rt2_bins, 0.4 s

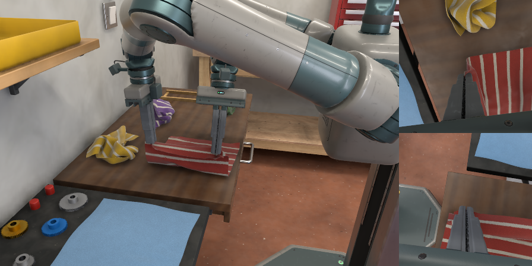R 407 95 899, 1 40 -92, 100 0 1, 2. L 596 89 909, -7 1 -100, -8 -100 0, 2. Base. Camera 297 859 1333, 18 -88 -45, -98 -20 1

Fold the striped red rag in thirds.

0 128 113 123 148 128 128 255 128 111 123 132 127 187 255 128 128 128
